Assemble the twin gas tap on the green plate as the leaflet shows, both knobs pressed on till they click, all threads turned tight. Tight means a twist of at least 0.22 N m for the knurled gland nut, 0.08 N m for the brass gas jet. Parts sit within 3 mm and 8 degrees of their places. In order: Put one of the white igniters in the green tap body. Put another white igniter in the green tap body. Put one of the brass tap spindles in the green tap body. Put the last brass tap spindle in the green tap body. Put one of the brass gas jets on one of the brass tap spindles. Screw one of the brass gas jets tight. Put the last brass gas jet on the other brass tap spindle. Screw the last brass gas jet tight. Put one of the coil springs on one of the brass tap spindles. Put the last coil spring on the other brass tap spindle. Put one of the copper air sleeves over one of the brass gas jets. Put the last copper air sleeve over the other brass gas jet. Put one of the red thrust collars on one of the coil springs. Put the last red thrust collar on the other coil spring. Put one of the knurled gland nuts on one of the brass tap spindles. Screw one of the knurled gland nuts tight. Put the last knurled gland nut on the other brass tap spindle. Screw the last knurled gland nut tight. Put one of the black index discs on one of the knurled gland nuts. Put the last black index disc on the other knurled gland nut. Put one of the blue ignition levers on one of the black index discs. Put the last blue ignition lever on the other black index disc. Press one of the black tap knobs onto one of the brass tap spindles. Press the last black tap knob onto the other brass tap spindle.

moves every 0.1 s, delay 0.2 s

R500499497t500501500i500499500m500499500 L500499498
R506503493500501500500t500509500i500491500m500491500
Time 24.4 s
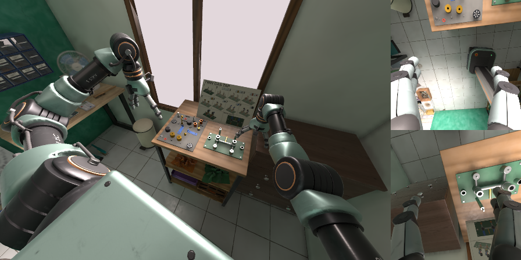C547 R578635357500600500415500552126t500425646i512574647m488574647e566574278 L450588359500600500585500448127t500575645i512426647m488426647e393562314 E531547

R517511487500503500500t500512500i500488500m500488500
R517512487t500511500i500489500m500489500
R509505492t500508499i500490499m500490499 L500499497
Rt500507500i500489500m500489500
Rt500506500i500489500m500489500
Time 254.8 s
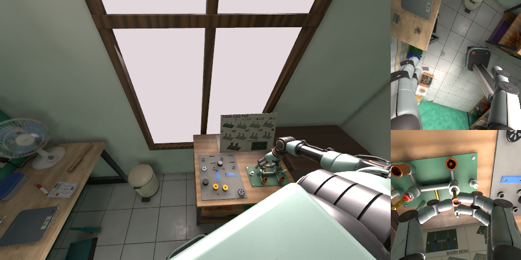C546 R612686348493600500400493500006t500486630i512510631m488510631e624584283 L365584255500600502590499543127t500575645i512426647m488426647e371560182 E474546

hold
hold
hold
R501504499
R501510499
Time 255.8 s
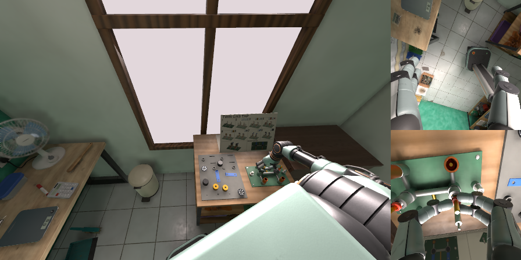C546 R612696348493600500400493500006t500486630i512510631m488510631e619596280 L365584255500600502590499543127t500575645i512426647m488426647e371560182 E474546

hold
hold
Rt500502498i500497498m500497498
Rt500501500i500499500m500499500
Rt500498500i500502500m500502500
Rt500497500i500503500m500503500
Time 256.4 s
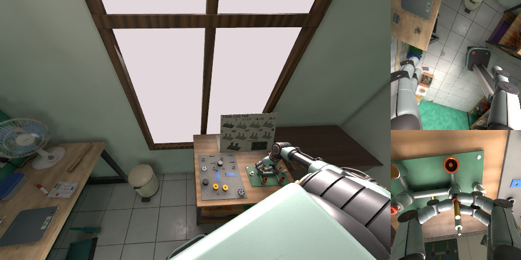C546 R612697348493600500400493500006t500486629i512510631m488510631e618597280 L365584255500600502590499543127t500575645i512426647m488426647e371560183 E474546

Rt500495500i500505500m500505500
Rt500494500i500508500m500508500
Rt500497500i500506500
hold
hold
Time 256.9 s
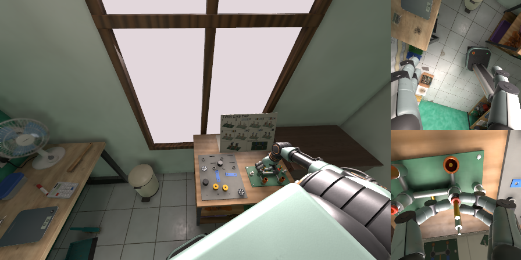C546 R612696348493600500400493500016t500482630i512515631m488514631e618597280 L365584255500600502590499543127t500575645i512426647m488426647e371560183 E474546

hold
R501495499
R501486500
R501477500500498500500
R500471499500495500500
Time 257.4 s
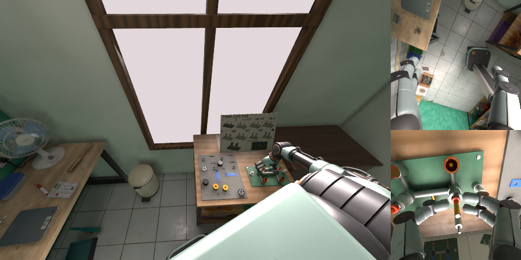C546 R612694348494600500400494500021t500480629i512518631m488519631e620594281 L365584255500600502590499543127t500575645i512426647m488426647e371560182 E474546

R499473499500490498500
R499480499501484496500
R499487499501482496500
R500492499500486497500
R501495499500491498500
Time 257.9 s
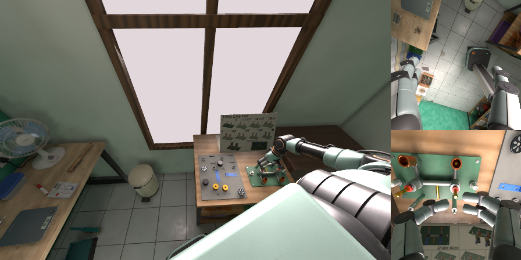C546 R612683348498600500402498482021t500480629i512518631m488519631e626579284 L365584255500600502590499543127t500575645i512426647m488426647e371560183 E474546

hold
hold
hold
Rt500498503i500502502m500502502
Rt500487512i500514511m500513511
Rt500467518i500534517m500534517
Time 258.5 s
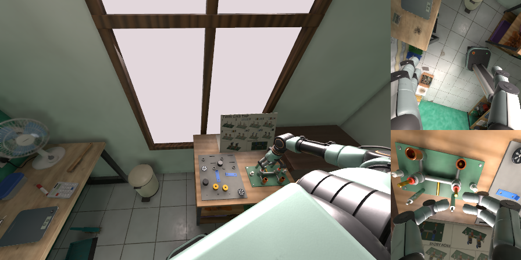C546 R612681348500600500404500471021t500480630i512518631m488519631e626576286 L365584255500600502590499543127t500575645i512426647m488426647e371560182 E474546

R500499499t500456514i500543514m500543514
Rt500461506i500538506m500539506
Rt500476499
Rt500486497i500514498m500514498
Rm500507498
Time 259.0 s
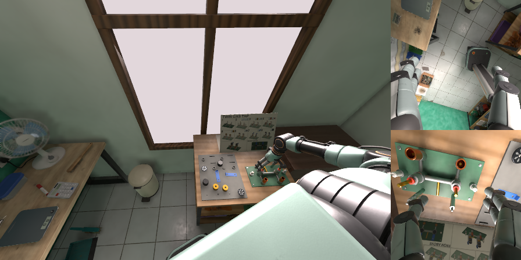C546 R612681348500600500404500471113t500434648i512564649m488564649e626576286 L365584255500600502590499543127t500575645i512426647m488426647e371560182 E474546

hold
hold
R489496501500499501500t500509500i500492500m500492500
R476495503t500513500i500489500m500488500
R461497499500499501500t500512500i500489500m500489500
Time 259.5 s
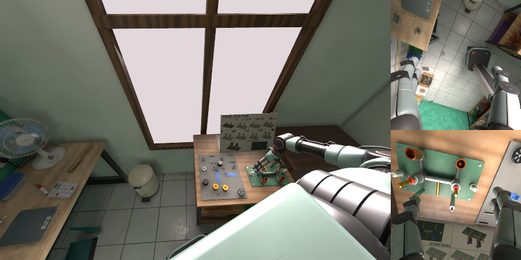C546 R610681349500600500404500470126t500426646i512572647m488572647e626577286 L364584255500600502590499543127t500575645i512426647m488426647e371560182 E474546

R450501493500498502500t500509499i500490499m500490499
R445504489500497502500t500507500i500490500m500489500
R445507486499498502500t500506500i500490500m500489500
R446509483499498502500t500506500i500489500m500488500
R447511482500498502500t500506500i500489500m500489500
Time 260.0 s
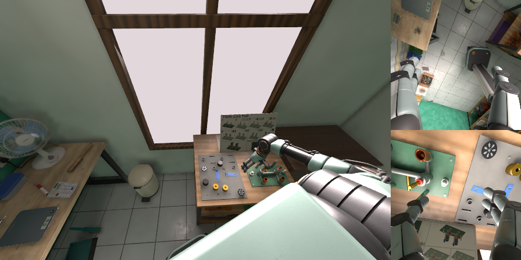C546 R583682345497600499406497467094t500442646i512554647m488554647e619596280 L365584255500600501590499543127t500575645i512426647m488426647e371560182 E474546

R447513480500498502500t500507500i500489500m500489500
R447515479499497502500t500508500i500489500m500488500
R448517478499497503500t500508500i500489500m500488500
R449518478499498503500t500509500i500488500m500489500
R454518480t500509500i500495500m500495500
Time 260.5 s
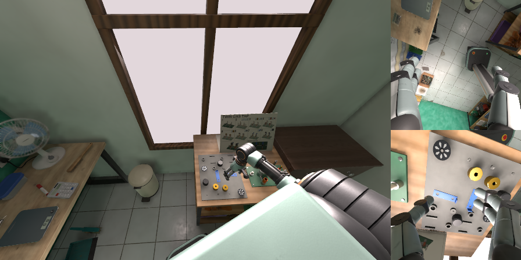C546 R555690335493600497407492463068t500453646i512538647m488537647e598620268 L365585255500600501590499543127t500575645i512426647m488426647e371560183 E474546

R461518482500498501500t500509500i500495500m500496500
R472515487500498501500t500511500
R482512491t500502499i500495499m500496499
R492506496t500502500i500499500m500499500
Rt500502500i500498500m500498500
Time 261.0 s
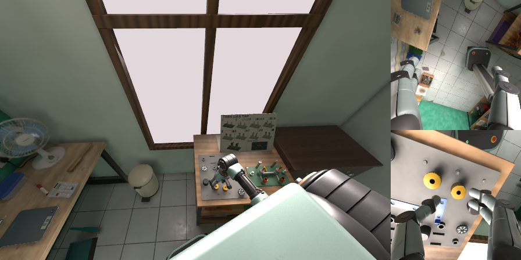C546 R537698327491600496409490460049t500465646i512531647m488531647e579630260 L365585255500600502590499543127t500575645i512426647m488426647e372560183 E474546

Rt500507499i500496499m500497499
R502500499t500501500i500500499m500500499
Rt500502500i500501500m500501500
hold
Rm500502501
hold
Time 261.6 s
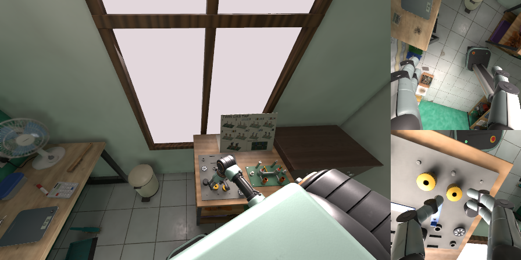C546 R535700326491600496409490461043t500469645i512529647m488529646e576630258 L365585255500600502590499543127t500575645i512426647m488426647e371560183 E474546

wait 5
R502499500
hold
hold
R501500500
hold
R501500500
R501504500
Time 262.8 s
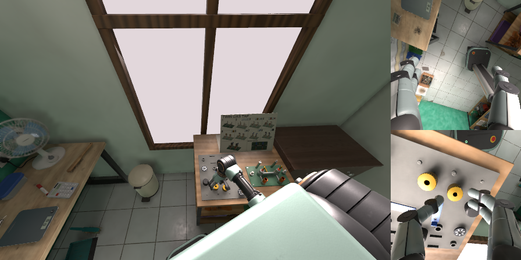C546 R535700327491600496409490461043t500469645i512530647m488530647e577630258 L365585255500600502590499543127t500575645i512426647m488426647e371560183 E474546

R501509500
R501511500499500501500
R501512500
R501509500500500500500
R501505499
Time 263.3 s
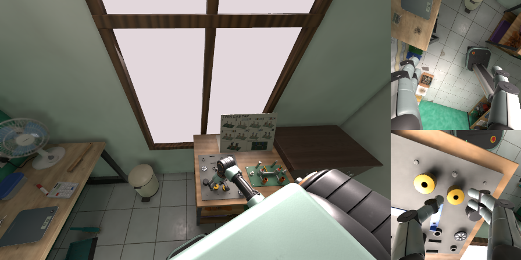C546 R536705327490599495409489461043t500469645i512530647m488530647e575631259 L365585255500600502590499543127t500575645i512426647m488426647e371560183 E474546

hold
R501500500
Rt500504500i500496500m500495500
Rt500505500i500495500
Ri500495500m500495500
Rt500505500i500495500m500495500
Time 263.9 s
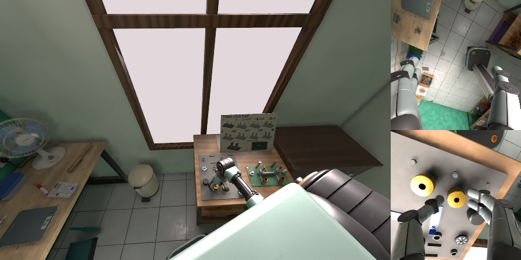C546 R536706327491599496409490461040t500471645i512528647m488528647e575631259 L365585255500600502590499543127t500575645i512426647m488426647e371560183 E474546

Rt500505500i500495500m500495500
Rt500505500i500495500m500495500
Rt500502500i500498500m500495500
Rt500499500i500500499m500494500
Rt500505499i500496499m500496499
Rt500510497i500492498m500494498
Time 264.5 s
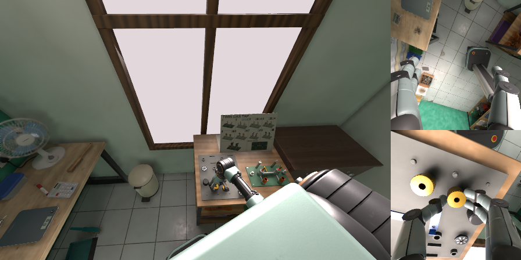C546 R535706327491599496409490461028t500477646i512523647m488521647e575631259 L365585255500600502590499543127t500575645i512426647m488426647e371560183 E474546

Rt500511496
R502497499
R501494499t500510497i500492498m500493498
R501490500m500492497
R501487500
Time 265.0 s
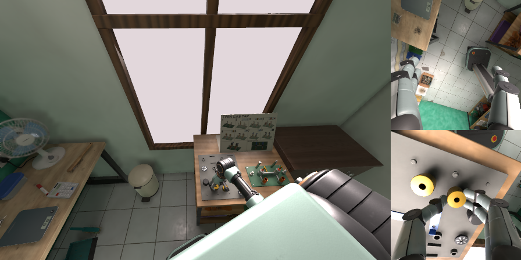C546 R536706327491599496409490461026t500478645i512522647m488520647e575631259 L365585255500600502590499543127t500575645i512426647m488426647e371560183 E474546

R501484499
R501483499t500512496i500491497m500492497
R501486499t500514496i500490497m500491497
R501490500t500514495
R501495500
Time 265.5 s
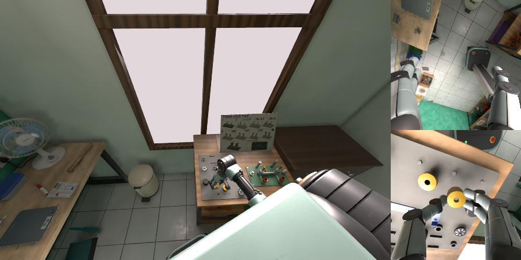C546 R536698327491599496409490461025t500478645i512521647m488520646e578630259 L365585255500600502590499543127t500575645i512426647m488426647e371560183 E474546

hold
R501499499
hold
R502498500
R508490503500498500500
R517482506500496500500
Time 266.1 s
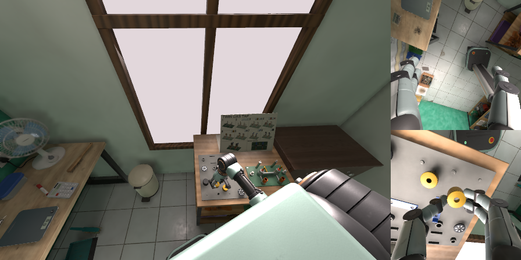C546 R536696327491599496409490461025t500478645i512521647m488520646e578630259 L365585255500600502590499543127t500575645i512426647m488426647e371560183 E474546

R532479511500494500500
R545479516500493500500
R553481519499492500500
R555484519499492500500
R556485518500492500500
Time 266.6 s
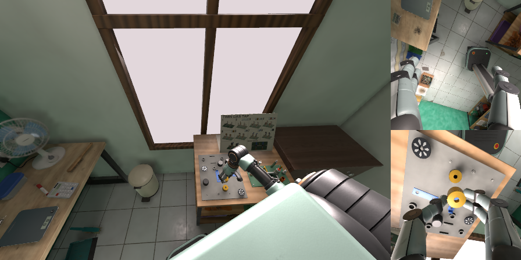C546 R551687333492600495413490452025t500478645i512521647m488520646e594622267 L365585255500600502590499543127t500575645i512426647m488426647e371560183 E474546

R555486517500491500500
R556487517499491500500
R556488516499491500500
R558490515500490499500
R557492514500491499500
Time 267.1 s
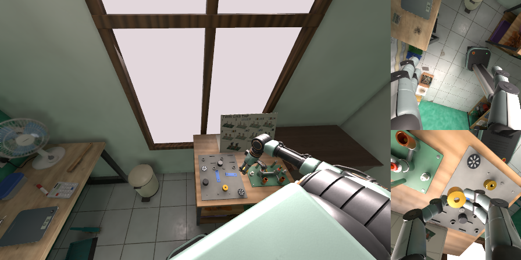C546 R581680343493599492422489438025t500478645i512521647m488520646e618597280 L365584255500600502590499543127t500575645i512426647m488426647e371560182 E474546

R559493513500491499500
R558494511500491499500
R559495509500491499500
R559497507500492499500
R553501503500493500500
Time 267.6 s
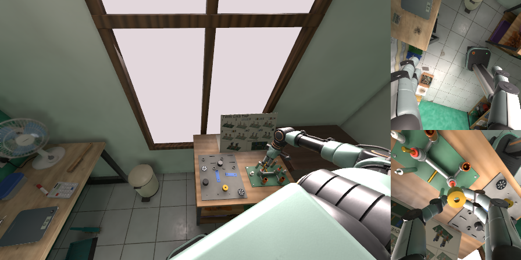C546 R617676351496599490435490425025t500478645i512521647m488520646e625578288 L365584255500600502590499543127t500575645i512426647m488426647e371560182 E474546

R548504499500493499500
R536505495500495499500
R521505493500497499500
R510503495
hold
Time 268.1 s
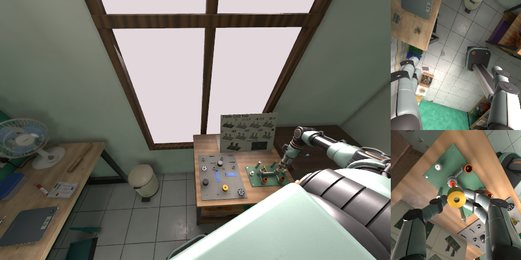C546 R639678350497599489443489419025t500478645i512521647m488520646e622583288 L364584255500600502590499543127t500575645i512426647m488426647e371560182 E474546

Ri500489496
hold
hold
hold
R499498499
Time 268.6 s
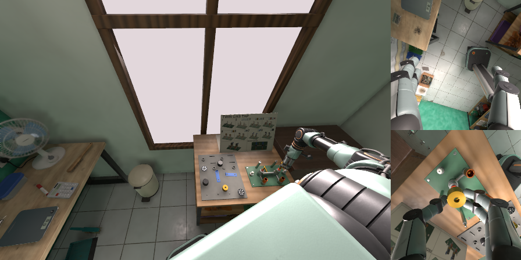C546 R639679350498599489443490418025t500478645i512521646m488520646e622583288 L365584255500600502590499543127t500575645i512426647m488426647e371560182 E474546

hold
hold
hold
R500505499501500501500
R500512499
R500514499501500500500
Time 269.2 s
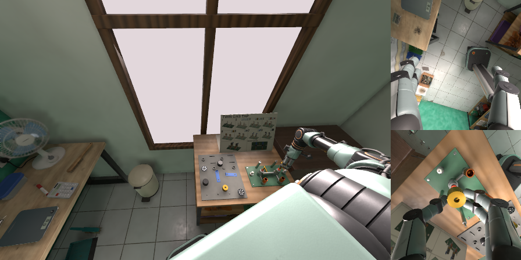C546 R639679350497599490443490418025t500478645i512521646m488520646e622584288 L365584255500600502590499543127t500575645i512426647m488426647e371560182 E474546

R500511499
R500508499
R499505499
R499504498
R500504498
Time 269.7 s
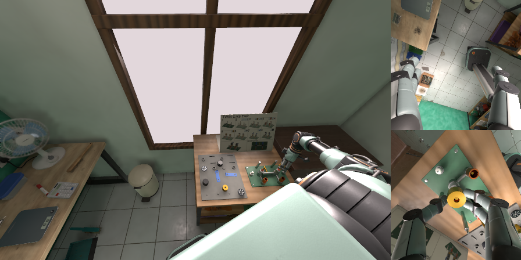C546 R639685350497600491443491418025t500478645i512521646m488520646e619590289 L364584255500600502590499543127t500575645i512426647m488426647e371560182 E474546

hold
hold
hold
R501503499
R501507499
R500509499
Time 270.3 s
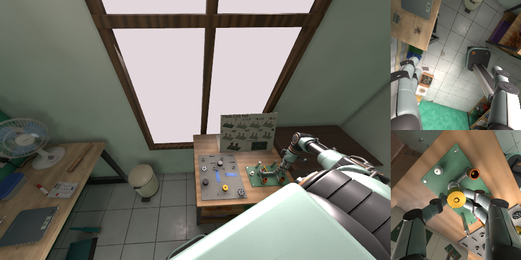C546 R639687350497600491443491418025t500478645i512521646m488520646e617592289 L364584255500600501590499543127t500575645i512426647m488426647e371560182 E474546

R500508499
R499507499
R500506499
R500504499
R499503499
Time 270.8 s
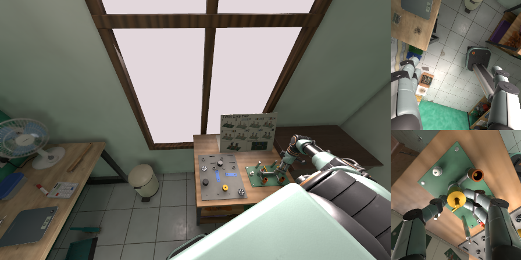C546 R639692350497600491443491418025t500478645i512521646m488520646e614596291 L365584255500600501590499543127t500575645i512426647m488426647e371560182 E474546

R500501499
hold
hold
R500500499500520500500
R501500499500540500500
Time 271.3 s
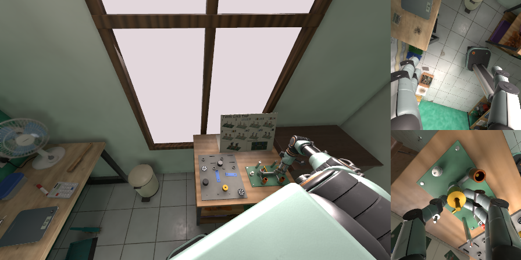C546 R639693350497600491443491418025t500478645i512521646m488520646e613597292 L365584255500600502590499543127t500575645i512426647m488426647e371560182 E474546

R501500498500549500500
R501500498500554500500
R501500498500556500500
R501500498500556500500
R500499497501554500500
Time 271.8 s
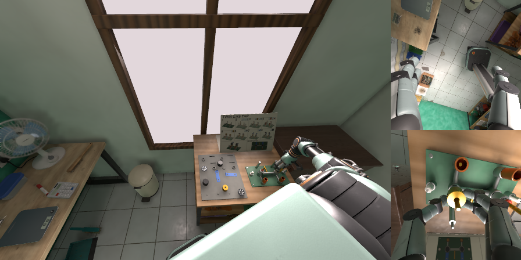C546 R640693350492600495402491484025t500478645i512521646m488520646e614596291 L365585255500600502590499543127t500575645i512426647m488426647e371560183 E474546

R500499497501554500500
R500500498500552501500
R499500498500549501500
R499499498500548500500
R499500498500547500500
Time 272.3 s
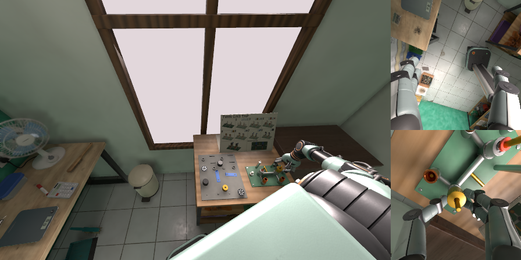C546 R640693350492600506441491580025t500478645i512521646m488520646e620592284 L364584255500600502590499543127t500575645i512426647m488426647e371560183 E474546

R499500498500548500500
R499499499500547500500
R498499499500548500500
R498500499501547500500
R499500499501547500500
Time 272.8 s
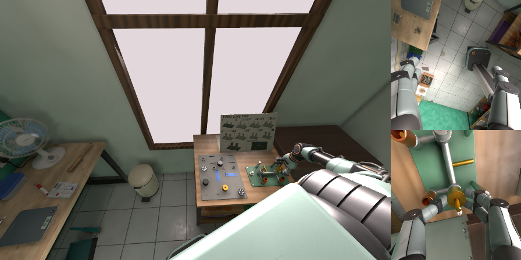C546 R639693349500600509526491596025t500478645i512521646m488520646e622589282 L364585255500600502590499543127t500575645i512426647m488426647e371561183 E474546

R498499500501549501500
R498500500500551501500
R499500500500552500500
R499499500500553500500
R499499501500552500500
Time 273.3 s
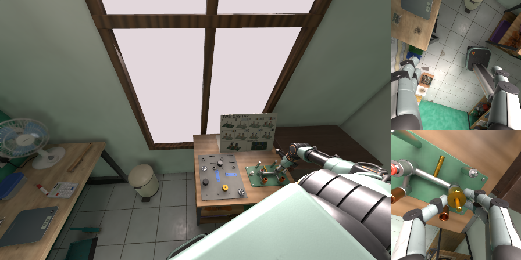C546 R639694350508600506593491536025t500478645i512521646m488520646e622590282 L364585255500600502590499543127t500575645i512426647m488426647e371561183 E474546

R499500501500554500500
R500500501501556500500
R500499501501556500500
R500499501500551500500
R501500500500543500500
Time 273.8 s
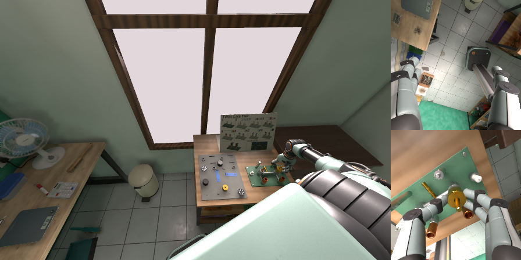C546 R639694350509600497579491440025t500479645i512521646m488520646e617595285 L364585255500600502590499543127t500575645i512426647m488426647e371561183 E474546

R500499500500531500500
R500499499500516500500
hold
hold
R501498500499498501500t500511497i500490498m500492498
